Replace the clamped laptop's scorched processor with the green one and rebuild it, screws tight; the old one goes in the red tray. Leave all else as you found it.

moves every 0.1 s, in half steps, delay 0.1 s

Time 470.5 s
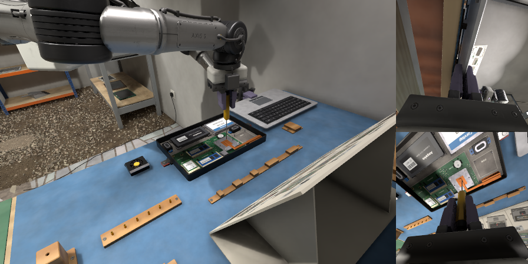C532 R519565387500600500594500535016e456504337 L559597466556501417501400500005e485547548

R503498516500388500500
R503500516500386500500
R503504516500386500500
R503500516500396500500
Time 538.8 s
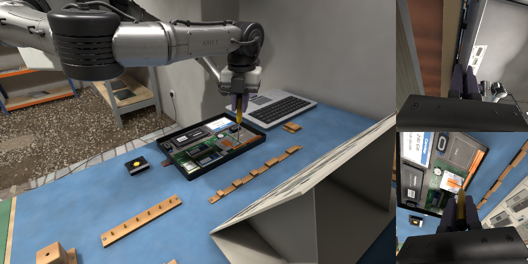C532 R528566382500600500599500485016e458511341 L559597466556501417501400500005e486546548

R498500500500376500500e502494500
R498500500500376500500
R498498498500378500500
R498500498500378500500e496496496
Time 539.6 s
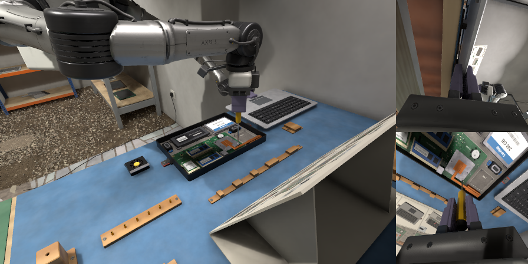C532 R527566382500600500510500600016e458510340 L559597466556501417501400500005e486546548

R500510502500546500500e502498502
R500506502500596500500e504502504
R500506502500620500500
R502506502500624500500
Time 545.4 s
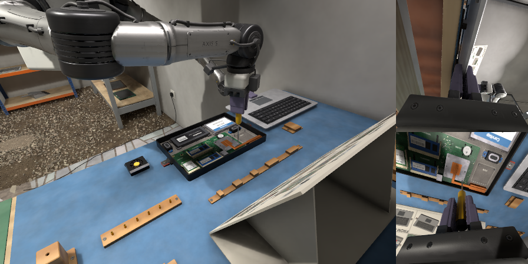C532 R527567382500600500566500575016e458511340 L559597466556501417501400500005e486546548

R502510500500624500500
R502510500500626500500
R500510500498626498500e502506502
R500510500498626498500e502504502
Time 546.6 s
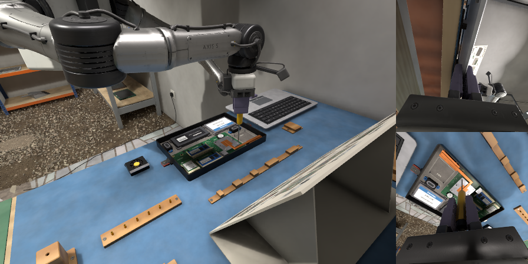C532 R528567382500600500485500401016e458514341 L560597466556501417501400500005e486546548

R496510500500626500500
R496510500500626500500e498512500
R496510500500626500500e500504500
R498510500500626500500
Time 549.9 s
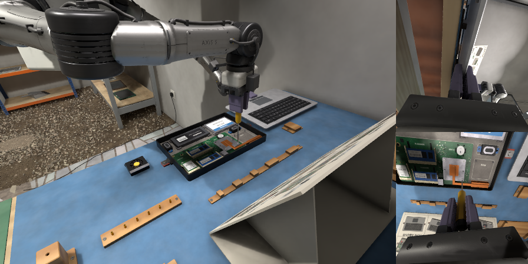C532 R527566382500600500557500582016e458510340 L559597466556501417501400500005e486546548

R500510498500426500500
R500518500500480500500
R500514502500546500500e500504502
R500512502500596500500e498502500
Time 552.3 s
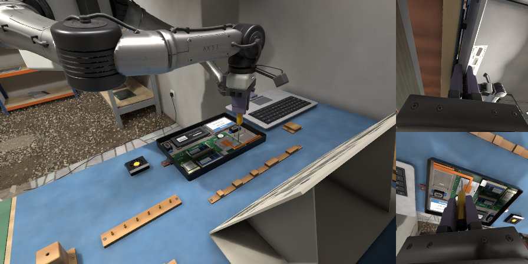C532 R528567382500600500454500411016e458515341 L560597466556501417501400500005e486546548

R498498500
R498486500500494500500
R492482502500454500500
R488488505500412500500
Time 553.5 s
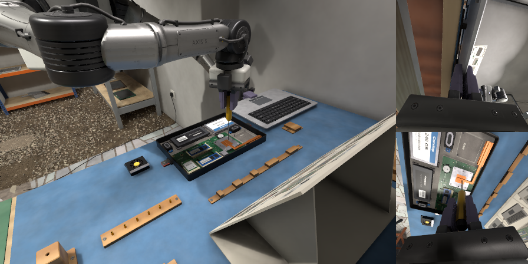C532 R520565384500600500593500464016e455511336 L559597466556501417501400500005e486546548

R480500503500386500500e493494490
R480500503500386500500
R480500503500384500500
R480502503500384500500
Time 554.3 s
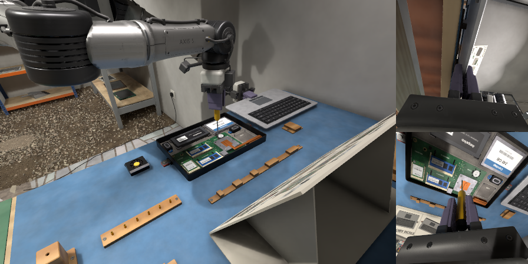C532 R512565385500600500527500596016e451509332 L559597466556501417501400500005e486546548

R490500501500432500500e496494494
R496500500500474500500
hold
hold
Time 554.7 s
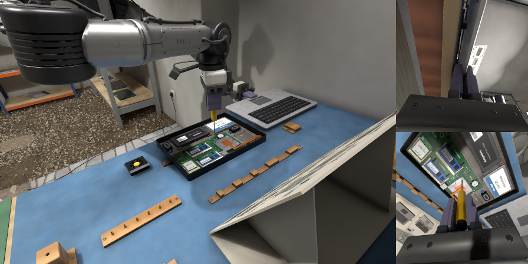C532 R510565385500600500485500599016e450508330 L559597466556501417500400500005e486547548

hold
R502502500
R502510500
R500516500500508500500
R500512502500548500500
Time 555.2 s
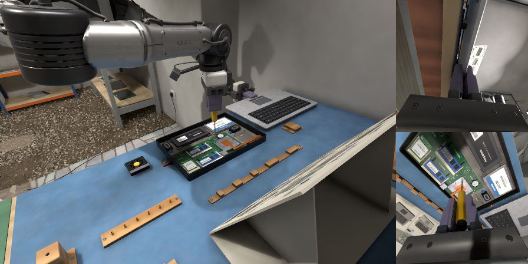C532 R510566385500600500486500599016e450509331 L559597466556501417501400500005e486546548

R500506502500594500500
R500506502500618500500
R500506502500624500500e500504500
R502506502500624500500
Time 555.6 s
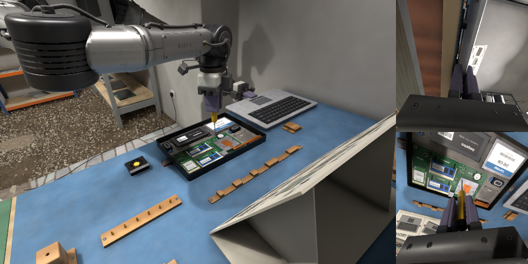C532 R510566386500600500550500587016e450511331 L559597466556501417501400500005e486546548

R502506500500624500500
R502506500500624498500
R500506500498624498500
R502506500498626500500e500506502
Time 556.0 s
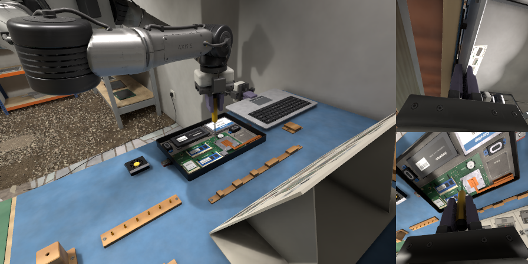C532 R511566386500600500599500515016e450512331 L559597466556501417501400500005e486547548

R502506498500626500500
R500506498500624500500
R500506498500624500500
R500506498500624500500
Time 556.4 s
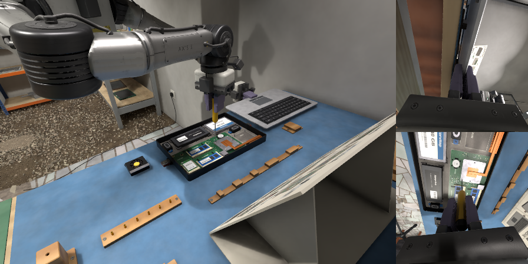C532 R511566386500600500574500432016e450514331 L559597466556501417501400500005e486546548

R500506498500624500500e498508500
R500506498500624500500
R500506498500624500500
R498506498500624500500
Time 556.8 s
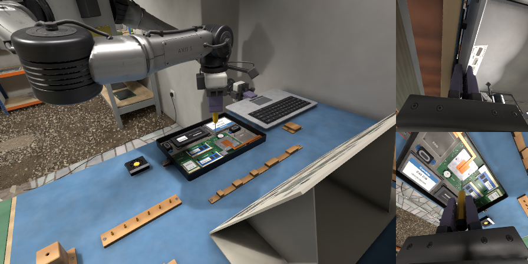C532 R511567385500600500482500402016e450517331 L559597466556501417501400500005e486546548

R498506498500626500500e498510500
R498506500500626500500
R498506500500624500500
R498506500500624500500
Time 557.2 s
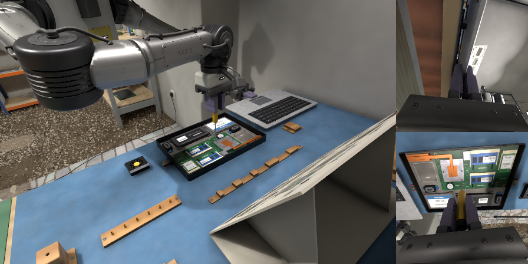C532 R511567385500600500418500443016e449518331 L559597466556501417501400500005e486546548

R498506500500616500500e496514500
R498506500500574500500
R498506500500530498500
hold
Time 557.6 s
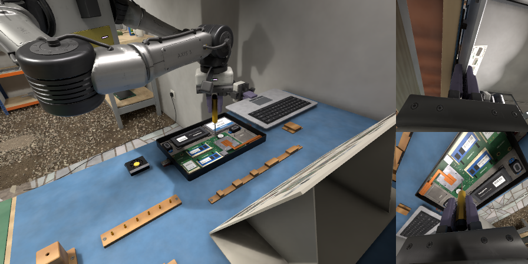C532 R511567385500600500400500505016e449521332 L559597466556501417501400500005e486546548

hold
R500498500500500500500
R500492500500492500500
R500492500500450500500
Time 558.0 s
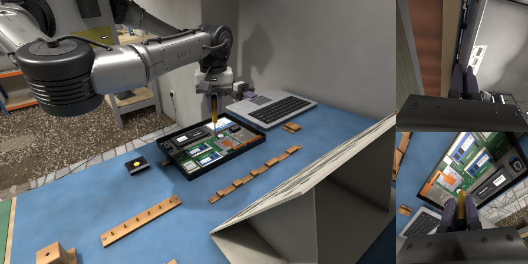C532 R510566385500600500400500506016e449521331 L559597466556501417501400500005e486546548

R502496500500404500500e504486500
R502500500500382500500
R504498500500378500500
R502500502500378500500e504484500
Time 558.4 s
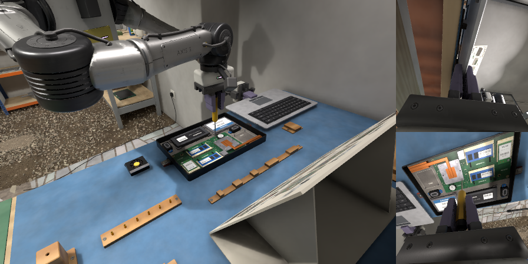C532 R511566385500600500418500442016e449519331 L559597466556501417501400500005e486546548

R502500504500378500500
R502500502500378500500
R500498502500376500500
R500500502500378500500e502488500
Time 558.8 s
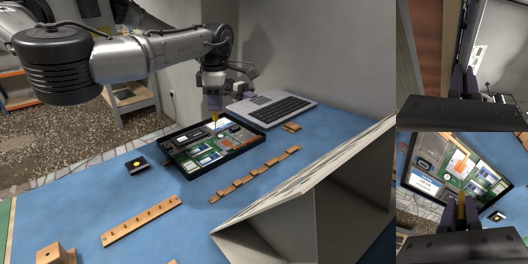C532 R511566385500600500494500400016e450516331 L559597466556501417501400500005e486546548

R500500502500378500500
R500500502500376500500
R498500502500376500500e502490500
R498500502498378500500
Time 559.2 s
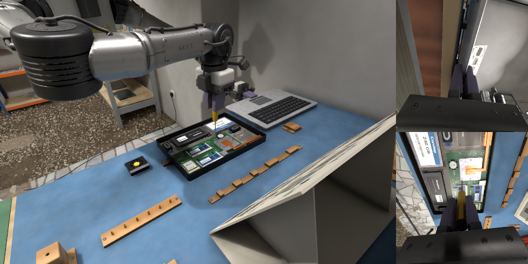C532 R511566386500600500574500433016e450515331 L559597466556501417501400500005e486546548

R498498502500378498500
R498500502500378500500e500490498
R498500500500378500500
R498500498500376500500
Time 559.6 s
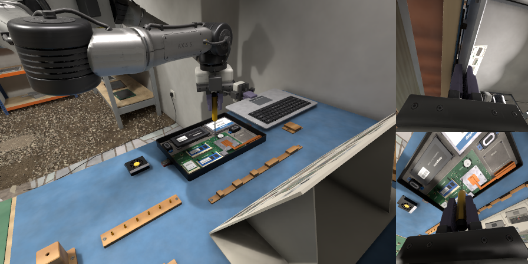C532 R510566386500600500599500515016e450512331 L559597466556501417501400500005e486546548

R498498498500376500500
R498500498500378500500e500488498
R498500498500378500500
R500500498500376500500
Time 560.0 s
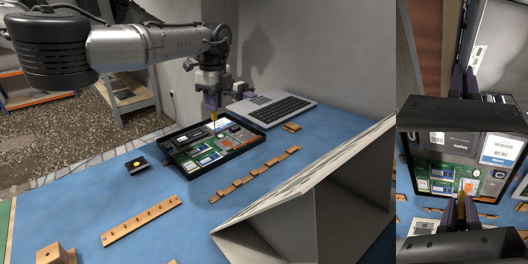C532 R510566386500600500540500592016e450510331 L559597466556501417501400500005e486546548

R500500498500384500500
R500506498500426500500
R500512498500480500500
R500510500500546500500e500500500
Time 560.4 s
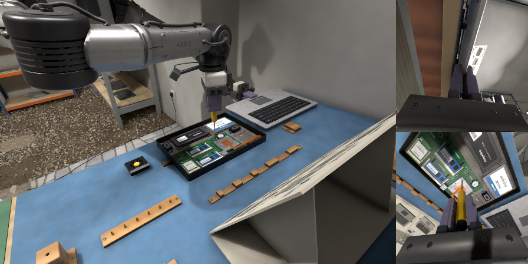C532 R510566385500600500486500599016e450510331 L559597466556501417501400500005e486546548

R500506502500596500500
R500506502500620500500
R502506502500624500500
R502506502500624500500e500510502
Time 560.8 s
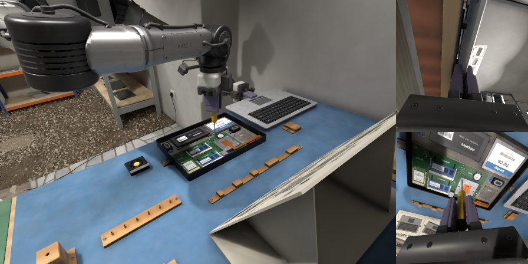C532 R510567386500600500560500580016e450512331 L559597466556501417501400500005e486546548

R502506502500624500500
R502506500500626498500
R502506500500626498500e500510502
R502506500500626500500
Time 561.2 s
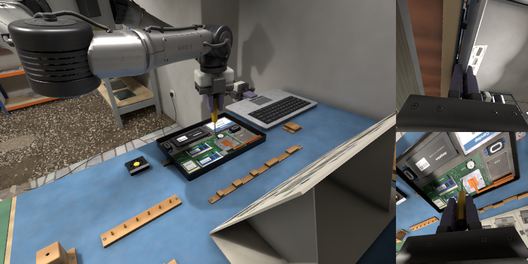C532 R510567386500600500599500515016e450513331 L559597466556501417501400500005e486546548

R502506500500626500500
R500506500500624500500e500512502
R500506498500624500500
R500506498500624500500
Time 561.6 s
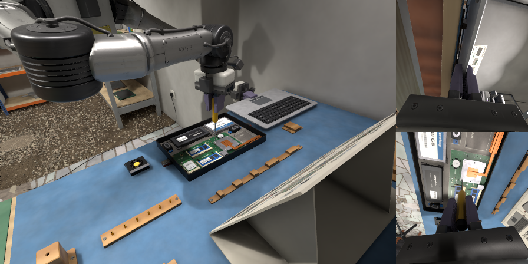C532 R511567386500600500573500432016e450515331 L559597466556501417501400500005e486546548

R500506498500626500500e498510500
R500506498500626500500
R500506498500626500500
R498506498500624500500e498510500
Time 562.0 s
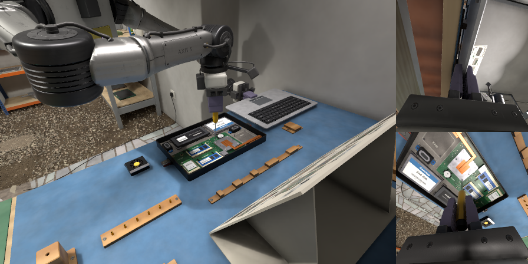C532 R511567385500600500493500400016e450517331 L559597466556501417501400500005e486546548

R498506498500624500500
R498506498500626500500
R498506500500626500500
R498506500500626500500e498514502
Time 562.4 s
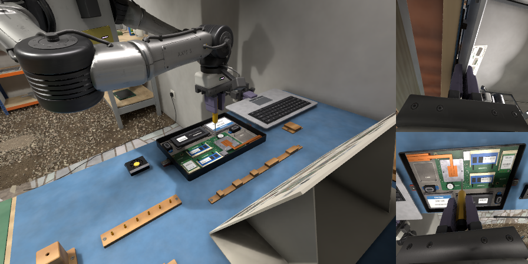C532 R511567385500600500418500443016e449519331 L559597466556501417501400500005e486546548

R498506500500616500500
R498506500500576500500
hold
hold
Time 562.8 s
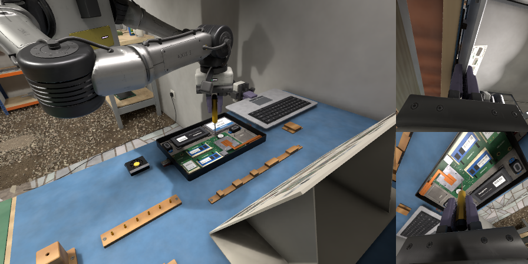C532 R511567385500600500400500506016e449522332 L559597466556501417501400500005e486546548

hold
R500498500
R500492500500494500500
R500492500500452500500
R502496500500406500500
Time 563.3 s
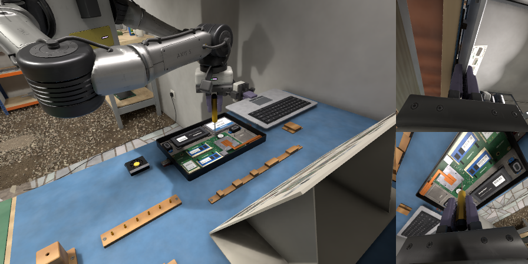C532 R510566385500600500400500501016e449521332 L559597466556501417501400500005e486546548

R502500500500382500500e504480498
R502500502500378500500
R502498502500378500500
R502500502500378500500
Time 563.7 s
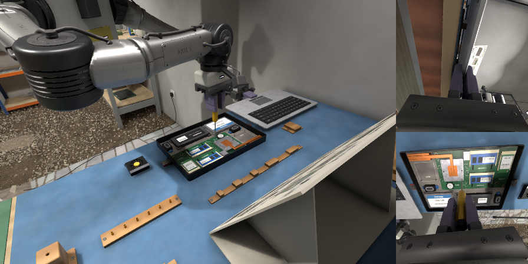C532 R511566385500600500433500426016e449518331 L559597466556501417501400500005e486547548

R502500502500376500500
R500500502500376500500e502488500
R500500502500378500500
R500500502500378500500
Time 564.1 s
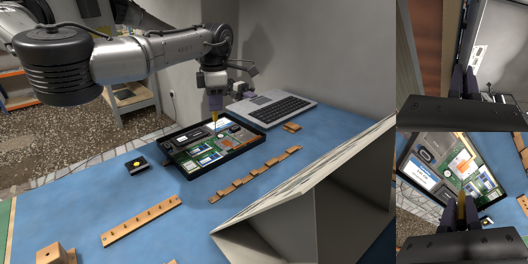C532 R511566385500600500527500404016e450516331 L559597466556501417501400499005e486546548

R500500502500378500500e502490500
R498500502498376500500
R498500502498376500500
R498500502500376500500e502490500
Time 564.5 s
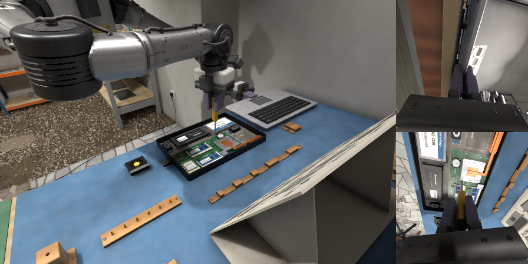C532 R511566386500600499592500461016e450514331 L559597466556501417501400500005e486546548

R498498500500378500500
R498498498500378500500
R498500500500378500500e500492498
R498500500500376500500
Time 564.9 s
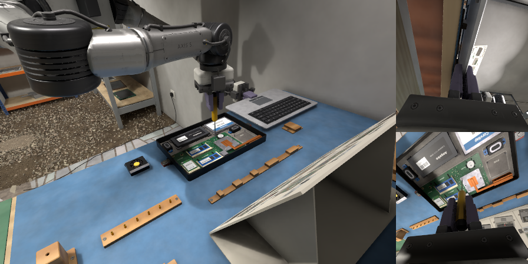C532 R510566386500600500593500537016e450513331 L559597466556501417501400500005e486546548

R498500498500376500500
R498500498500378500500e500488498
R500500498500378500500
R502500498500386500500
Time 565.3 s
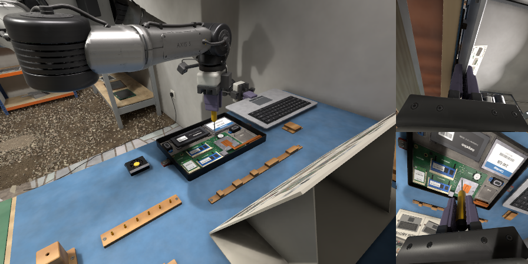C532 R510566386500600500529500596016e450511331 L559597466556501417501400500005e486546548

R500506498500426500500
R500512498500480500500
R500510500500544500500
R500506502500594500500e500502500
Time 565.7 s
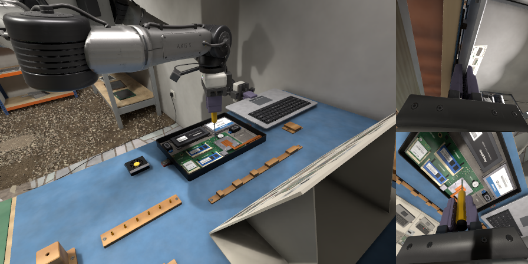C532 R510567385500600500492500600016e450511331 L559597466556501417501400500005e486546548

R500506502500620500500
R500506502500624500500
R502506502500626500500
R502506502500626500500
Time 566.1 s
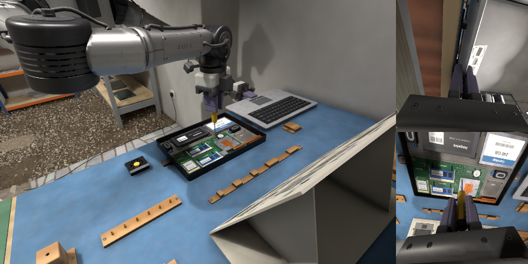C532 R510567386500600500576500565016e450513331 L559597466556501417501400500005e486547548

R502506500500626500500e500508502
R502506500500624498500
R502506500498624500500
R502506500498626500500
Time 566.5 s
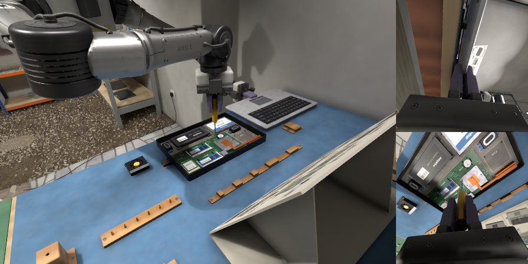C532 R511567386500600500598500482016e450514331 L559597466556501417501400500005e486546548

R500506498500626500500e498510500
R500506498500624498500
R500506498500624500500
R500506498500626500500
